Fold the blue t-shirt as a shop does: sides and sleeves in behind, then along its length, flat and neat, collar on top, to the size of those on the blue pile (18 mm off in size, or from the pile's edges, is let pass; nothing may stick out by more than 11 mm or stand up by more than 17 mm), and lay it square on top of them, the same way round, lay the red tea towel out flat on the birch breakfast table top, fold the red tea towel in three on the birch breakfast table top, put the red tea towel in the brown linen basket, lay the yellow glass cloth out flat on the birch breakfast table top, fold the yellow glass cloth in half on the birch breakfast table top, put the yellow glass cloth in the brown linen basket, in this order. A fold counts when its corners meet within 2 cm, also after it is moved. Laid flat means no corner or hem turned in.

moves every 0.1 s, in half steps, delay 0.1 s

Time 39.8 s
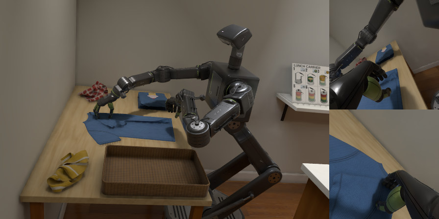C523 R440681628500600505403501474047t515516624i521578625m504578625r488578622l473580609e517627688 L539660620497596529532529410029t515475624i521432625m504431625r488431622l472429609e554633509

hold
L500498500
L495494493498494498500
L486490484495486497500
Rt500500501 L478486475493478495500
L471484470491472493500
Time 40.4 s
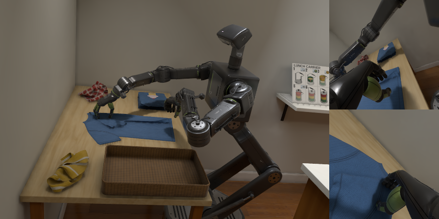C523 R440681628500600505403501474047t515516624i521578625m504578625r488578622l473580609e517627688 L537659618497596527537527411029t515475624i521432625m504431625r488431622l472429609e554632508

L467484466491468493500
L465486467491468493500
L463486465491468493500
L461486465491468493500
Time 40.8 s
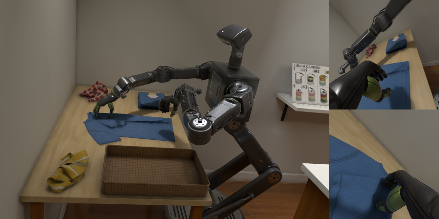C523 R440681628500600505403501474047t515516625i521578625m504578625r488578622l473580609e517627688 L529656610497598520559518421029t515475624i521432625m504431625r488431622l472429609e555629507

L461488465491468493500
L461490465491468493500
L458494464493468493500
L454494464493468495500
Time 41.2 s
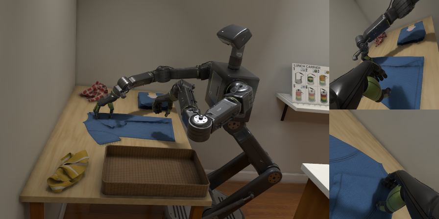C523 R440681628500600505403501474047t515516625i521578625m504578625r488578622l473580609e517627688 L520654602498599513577509437029t515475624i521432625m504431625r488431622l472429609e554625506

Rt500500499 L452494465493468497500
L453496467493468497500
Rm500501500 L452500465495468497500
Rm500502501 L450500465495466497500
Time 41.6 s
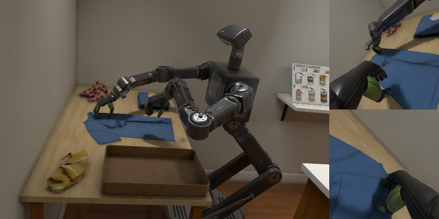C523 R440681628500600505403501474047t515516624i521578625m504578625r488578622l473580609e517627688 L510654594499600508590504457029t515475624i521432625m504431625r488431622l472429609e553623507

Rt500500501 L451502467495466497500
Rm500501501 L451502469496468499500e487490510
L453504470496468499500
Rm500501500 L451504471496466499500
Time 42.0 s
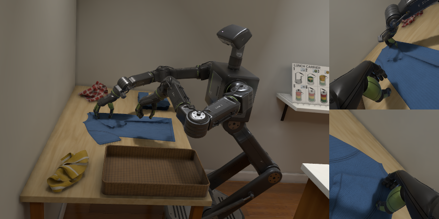C523 R440681628499600505403501474047t515516625i521578625m504578626r488578622l473580609e517627688 L498655586500600505598501480029t515475624i521432625m504431625r488431622l472429609e551622508

L451508469496466499500
L449508469494468501500
L447510469496468501500
Rt500500499 L445510470496466501500
